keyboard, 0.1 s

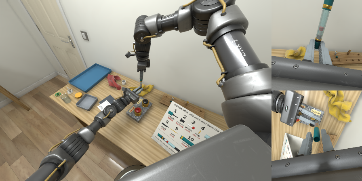R 37 434 518, 1 100 1, 9 -2 100, 23. L 36 556 517, 70 0 71, 71 0 -70, 12. Base. Head -20 48. Camera 749, 0 74 67, 100 0 0

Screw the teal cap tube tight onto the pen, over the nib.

R> a1 f1 x23 L> x12
